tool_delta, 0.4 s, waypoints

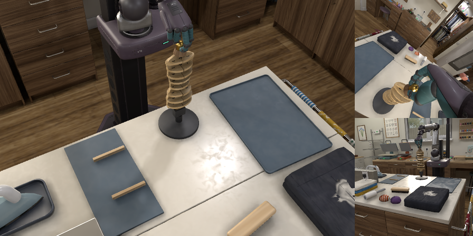R 23 705 907, 3 100 0, 51 -1 -86, 14, tips 15 31 124, 24 57 124, 6 63 125, -10 43 56, -22 42 51. Base. Camera 1950, 1 75 66, 100 -1 0

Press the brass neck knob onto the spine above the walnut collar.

R500500497500500500486t501513496i500499500m500491497r500500500l500500500 B500500500
